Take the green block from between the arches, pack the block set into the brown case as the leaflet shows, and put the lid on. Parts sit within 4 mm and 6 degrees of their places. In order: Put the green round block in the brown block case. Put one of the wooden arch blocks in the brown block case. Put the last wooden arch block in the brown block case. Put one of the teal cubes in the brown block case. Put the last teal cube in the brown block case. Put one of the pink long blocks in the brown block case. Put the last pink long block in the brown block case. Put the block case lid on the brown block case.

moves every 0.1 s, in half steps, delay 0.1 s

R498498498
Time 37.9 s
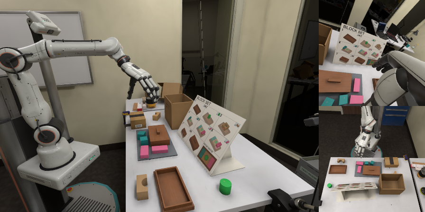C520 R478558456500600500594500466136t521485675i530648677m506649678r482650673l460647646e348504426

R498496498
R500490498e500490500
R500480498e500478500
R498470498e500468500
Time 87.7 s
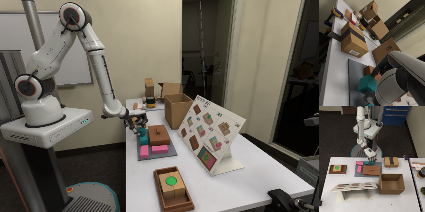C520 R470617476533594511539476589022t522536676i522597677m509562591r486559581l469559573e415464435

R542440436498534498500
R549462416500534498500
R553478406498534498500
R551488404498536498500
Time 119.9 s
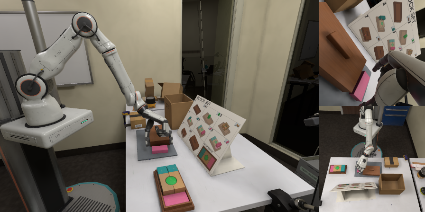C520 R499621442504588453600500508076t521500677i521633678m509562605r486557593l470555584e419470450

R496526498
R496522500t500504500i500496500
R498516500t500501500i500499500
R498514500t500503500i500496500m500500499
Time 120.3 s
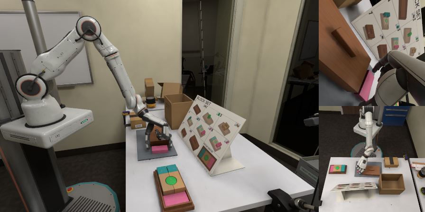C520 R498627442503588453600500507069t521504677i521628678m509562605r486557593l470555584e422474452

R500508500t501510500i501490500m500500496r500501497l501501497
R498504498t500501500i500499500m500500501r500500501l500500501
Rt500499500m500500502r500500501l500500501
hold
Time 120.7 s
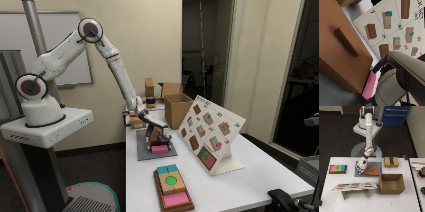C520 R499629442503588453600500507060t522511677i522621678m509562603r486557592l470556583e424476452

Rt500499500
Rt500502500i500497500
Rt500507500i500491500
R498498500t500500499i500499500
Rt500505500i500495500m500500498r500500499l501500499
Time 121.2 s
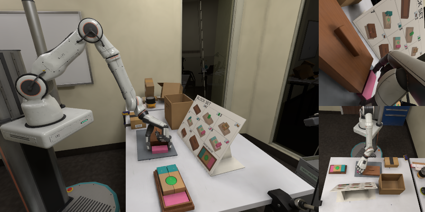C520 R498629442503588453600500507060t522510677i521621678m509562606r486557594l469555585e424476452

Rt500512500i501489500m500500495r500500496l501501496
Rt501521499i502480499
Ri502482499m500500495r500500496l501501496
Rt501520499i501480499m500500495r500500496l501501497
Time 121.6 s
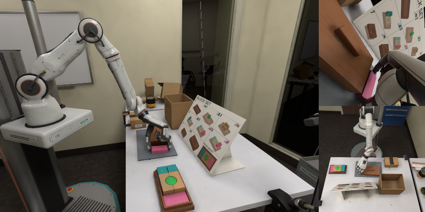C520 R498629442503588453600500507056t522513677i522619678m509562601r486557590l470556581e424476452

Ri501480498r500500496l501501497
Rm500500496r500501496l500501497
Rm500500496r500501496l500500497
Rm500500496r499501496l500501497
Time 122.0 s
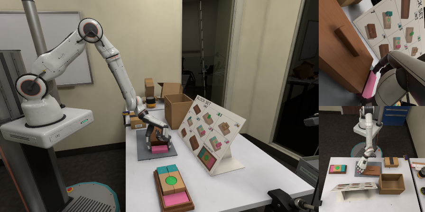C520 R499629442503588453600500507056t522513677i521618678m509562596r486558586l470558577e424476452

Rm500500496r499501496l500501497
R498494498m500501496r499501497l500501497
R498470496502498498500
R499446486m500502498r500502498l500501498
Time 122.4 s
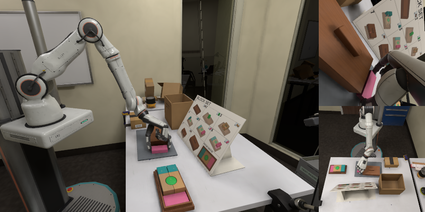C520 R498629442503588453600500507056t522513677i521618678m509562591r486558582l469559574e424476452

R504438456502496498500
R507444426504494498500
R511454408504494496500
R514462399502496496500
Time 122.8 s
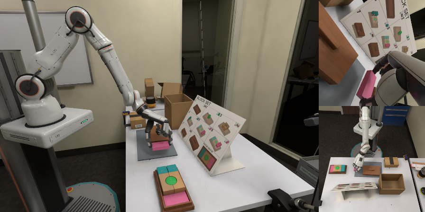C520 R500616431507589455599497511057t522513677i521618678m509564589r486560580l469560572e417467444

R514472397502498498500
R514474397500498498500
R512478397498498498500
R514480397498498498500
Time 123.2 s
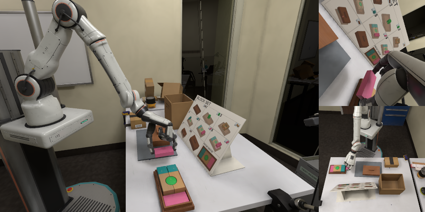C520 R504610408510589456599496514057t522513677i521618678m509564589r486560580l469560572e414463430

R514484397
R514488395498498500500
R516492395
R514494397498498500500
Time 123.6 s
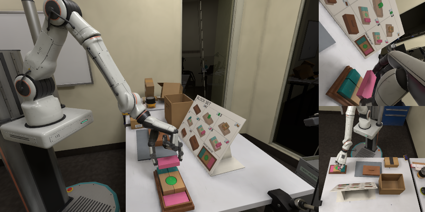C520 R508608388510589455599496515057t522513677i521618678m509564589r486560580l469560572e414463419

R512498401496498502500
R513502407496498502500
R511518426498498502500
R508530448498498502500
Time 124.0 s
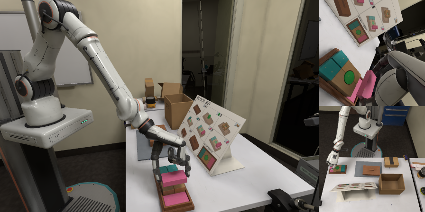C520 R512608364509588454598499517057t522513677i521618678m509564589r486560580l469560572e415467408

R503534472
R500532492
R498518502
hold
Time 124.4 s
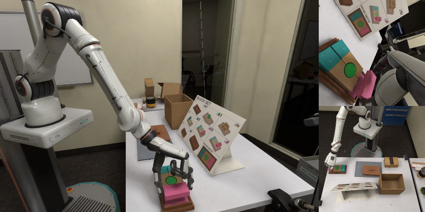C520 R513616359508588453598500518057t522513677i521618678m509564589r486560580l469560572e419473403

R498498502
hold
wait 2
R500500500
R500504502500498500500
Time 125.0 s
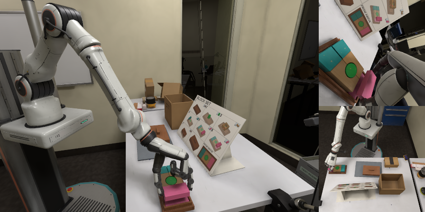C520 R513616359509588453598500518057t522513677i521618678m509564589r486560580l469560572e420474403

R502506502
R502506500
R500508500
R498508502
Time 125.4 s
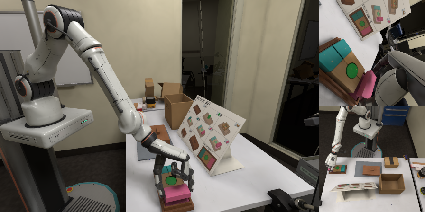C520 R513618359509588453598500519057t522513677i521618678m509564589r486560580l469560572e421475403

R496508502
R496506504
R496506506
R498506506
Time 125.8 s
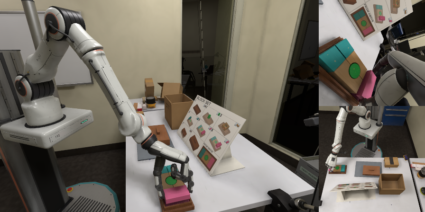C520 R513620359509588453598500519057t522513677i521618678m509564589r486560580l469560572e422476402

R498506504
R498506504
R498506502
R498508502
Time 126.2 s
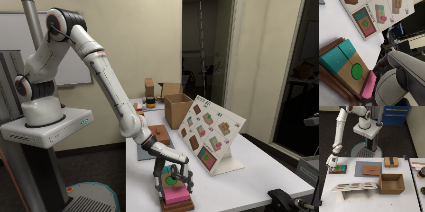C520 R513622361509588453598500519057t522513677i521618678m509564589r486560580l469560572e423477402

R498508500
R498508500
R498504500
R498500500
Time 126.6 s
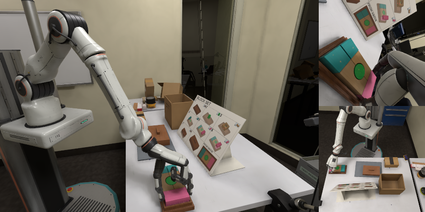C520 R513624361509588453598500519057t521513677i521618678m509564589r486560580l469560572e424479402

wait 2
Rt501510500i501490500
Rt500499500i500499500
Ri500501500
Rt500499500i500502500
Rt500499500i500502500
Rt500497500i500502500
Rt500494500i500507500m500498506r500500504l501498504
Rt500496500i500506500m500499508r500498505l500498504
Ri500504500m500499508r500496506l501497508
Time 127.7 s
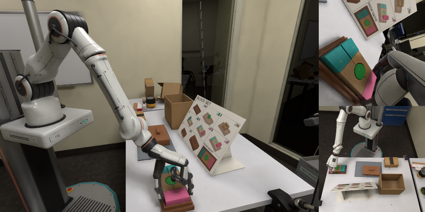C520 R513624361509588453598500519064t521508677i521623678m509564590r486560580l469559573e424479402

Rm500500509r500498508l500499505
R498484500m500499509r500499509l501498508
R498458502500498500500t500505500i500495500m500499506r500501506l501499505
R495446518498490500500t500502500i500498500m500500503r500500504l501499504
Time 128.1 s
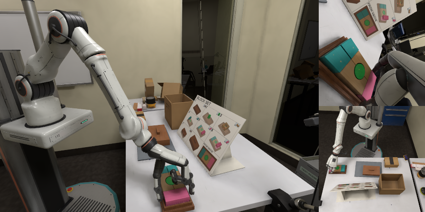C520 R513623361509588453598500519067t521506677i521627678m509562603r486557590l469556581e423478402

R490452546496478498500t500503500i500497500r500500501
R485466571498470496500t501510500i501490500m500500497r500500497l500501498
R481476587500466498500t500501500i500497500m499500500r499500500l501500500
R481484595502464498500i500501500m500500501r500500501l500500501
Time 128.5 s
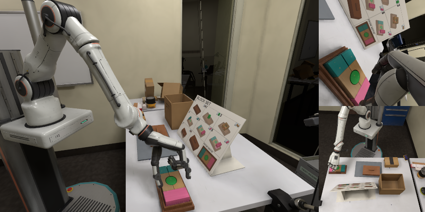C520 R512614367516586452595499530062t521509677i521624678m509562605r486557594l470555585e417470406

R482488599502466498500r500500502
R480490601504466500500i500503500
R480490603506464500500
R482492599506464500500
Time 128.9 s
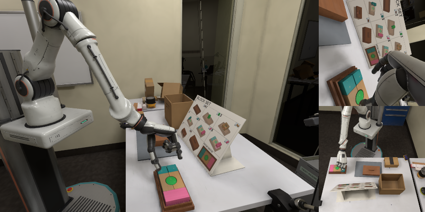C520 R508610391531586459582498557061t521510677i521622678m509562606r486557594l469555585e413464412

R482492599506464500500
R480490599506464502500
R480490599504464502500
R482490601504466502500
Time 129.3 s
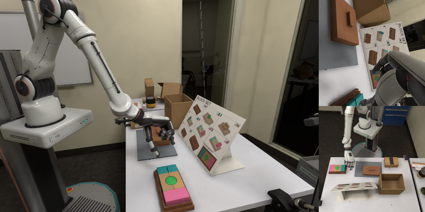C520 R506608411540586469567496574061t521510677i521623678m509562606r486557594l469555585e411462417

R484490599504466502500
R484488599502464502500
R482490597502466502500
R482488599502466502500
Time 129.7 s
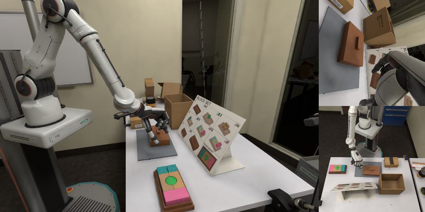C520 R502606433546587480545497589061t521510677i521623678m509562606r486557594l469555585e410460423

R484488601502464502500
R484490597500466502500
R484494597500466502500
R483498591500464502500
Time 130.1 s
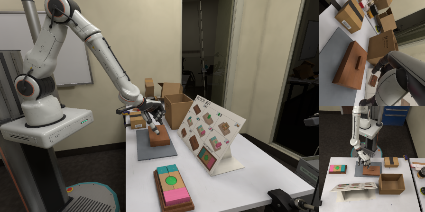C520 R499603456548587492521498598061t521510677i521623678m509562606r486557594l469555585e409459430

R487506579500466502500
R488516558500470502500
R491526536500478502500
R497532518502486502500
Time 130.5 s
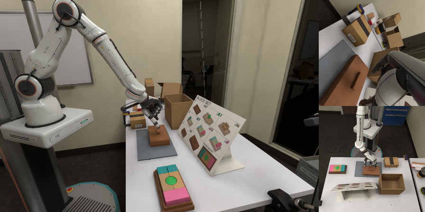C520 R495605476548588503493501600061t521510677i521623678m509562606r486557594l469555585e413462436

R498536506
R498528500
R498512498
R498500498
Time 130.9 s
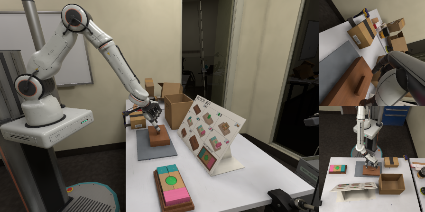C520 R495612479546588506487500599061t521510677i521623678m509562606r486557594l469555585e418467437

hold
hold
R500510498t500504500i500496500
R500522498i500495500m500500499r500500499l501500499
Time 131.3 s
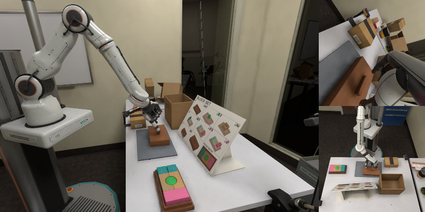C520 R495613479547588506487500599061t521510677i521623678m509562606r486557594l469555585e419467437

R500526500t500501500i500498500m499500500r499500500l501500500
R498520500t500502500i500498500r500500499
R496516498t500509500i500491500m500500497r500500497l500500498
R498512498t500504500i500497500m501500500r501500500l500500499
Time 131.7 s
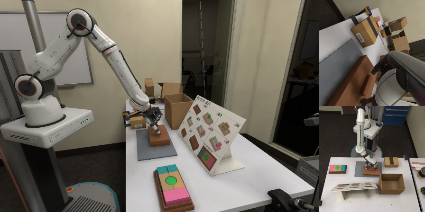C520 R495618479546588506487500599056t521513677i521619678m508562605r486557593l470555585e422470437

R498508500500502500500i500498500r500500501
Ri500503500m500500502l500500501
R498500498
R498498498
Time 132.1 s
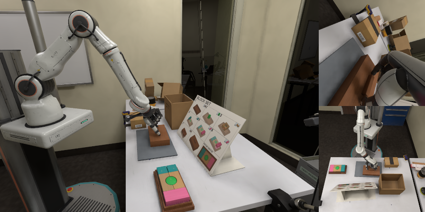C520 R495620479546588506488500599051t521517677i521615678m509562605r486557594l469555584e423472437

Rt500505500i500494500
Rt500511500i500489500
Rt500504500i500497500m500500499
Rt500509499i501493499m500500497r500500497l501500498
Rt501515498i502486498m500499495r500500496l501501496
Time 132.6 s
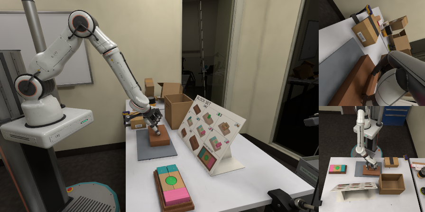C520 R495620479546588506488500599043t522522677i521610678m509562605r486557594l469555584e423472437

Rt501518497i502482497r500500496
Rm500500495r500500496l501501496
Rt501519497i502480497m500500495r500500496l501501497
Rr500501496l501501497
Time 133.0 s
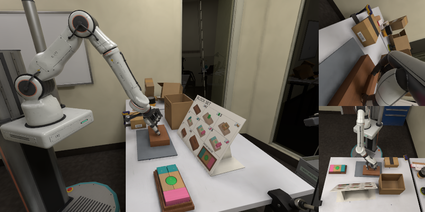C520 R495620479546588506488500599040t522524677i522609678m509561601r486557590l470556581e423472437

Ri501480497m500500496r500501496l500501497
Rm500500496r500501496l500501497
R498484496
R498460494t501520497m500501496r499501496l500501497
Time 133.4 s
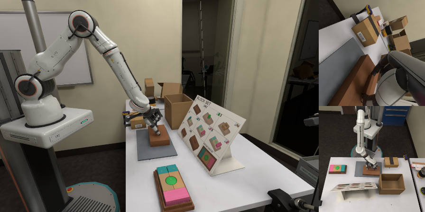C520 R495620479546588506488500599040t522524677i521609678m509562594r486558584l470558576e423472437

R501444474
R506446442500498500500
R511456416m500502498r500502498l500501499
R512468403500498500500
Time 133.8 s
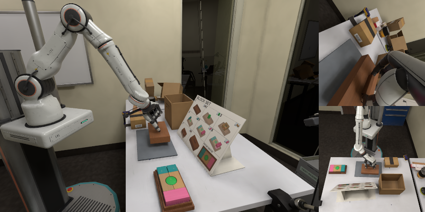C520 R496611473547588506487500599041t522524677i521609678m509563591r486558581l469559573e418466433

R514476401
R512480399
R512482399498500500500
R512482397
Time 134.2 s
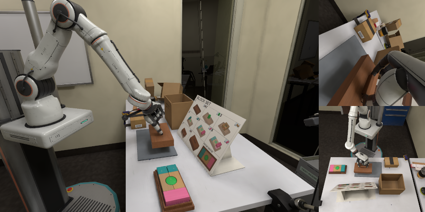C520 R499605452547588507486499599042t522524677i521609678m509564589r486560580l469560572e416465423

R512484397
R510486398
R510486398496500500500
R510486398496498500500
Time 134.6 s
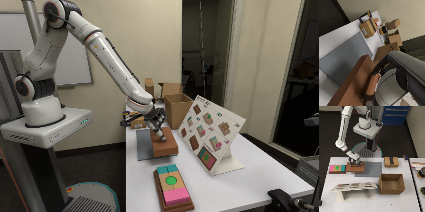C520 R502602432547588507485499599042t522524677i521609678m509564589r486560579l469560572e416466413

R510488400
R510492398
R510492398498500500500
R510494398
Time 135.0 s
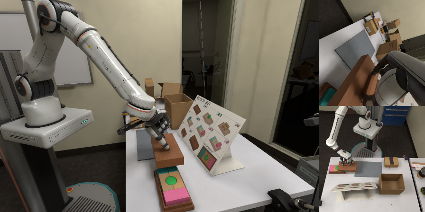C520 R505599407547588507484501599042t522524677i521609678m509564589r486560579l469560572e416470403

R510496402498500500500
R509500406498498500500
R507510418
R506524438500500500500
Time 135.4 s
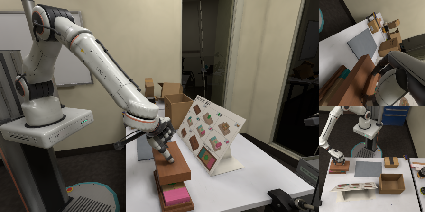C520 R507599385547588508482501598042t522524677i521609678m509564589r486560579l469560572e418478392

R503532462500500502500
R501536486498500500500
R500526500
R498510502
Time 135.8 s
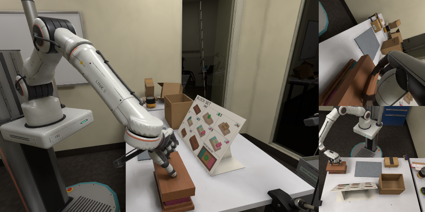C520 R508605376546588509482499598042t522524677i521609678m509564589r486560579l469560572e421487386

hold
hold
hold
R498500500
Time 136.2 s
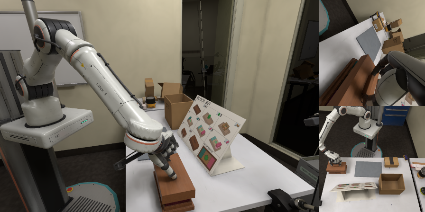C520 R509607376547588508482501598042t522524677i521609678m509564589r486560579l469560572e421487386

R496504500t500520497r499501500
R494508498502500498500
R494508498
R496508496502500498500
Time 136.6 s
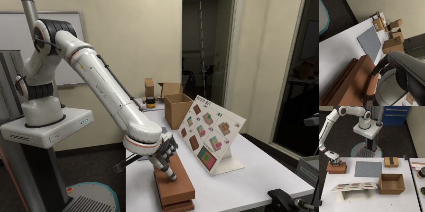C520 R508609375547588509482500598042t521524677i521609678m509564589r485561580l469560572e421487386

R496508498502500496500
R494508498
R494506498502500498500
R496506498
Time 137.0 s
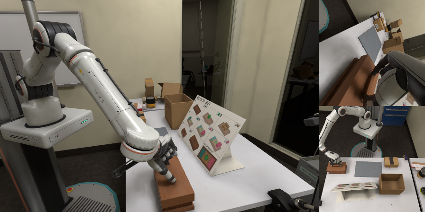C520 R507611375549587510482499598042t521524677i521609678m509564589r485561580l469560573e421489385

R498508500
R498506502
R498504502
R500502504
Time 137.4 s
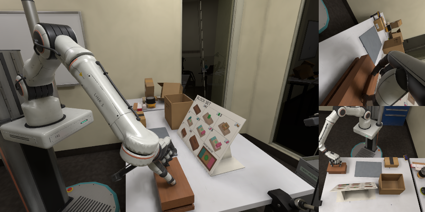C520 R507613375549587510482499598042t521524677i521609678m509564589r485561580l469560573e422490384

R502502506
R504500506
R502500504498500502500
R502502504496500504500
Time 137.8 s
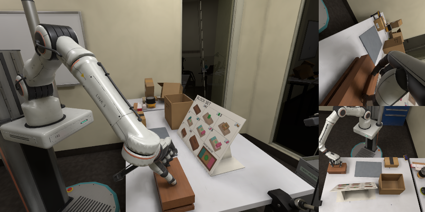C520 R508614376549587510482499598042t521524677i521609678m509564589r485561580l469560573e422491384

R500504504494500504500
R500504502496500504500
R500504502496500504500
R500506500
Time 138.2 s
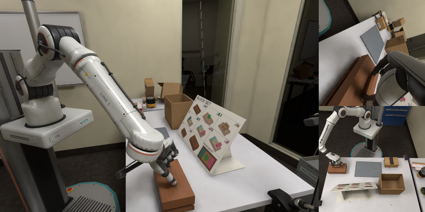C520 R508615376546588508481501598042t521524677i521609678m509564589r485561580l469560573e423491385

R498508500
R496508500
R498506500
R498502500
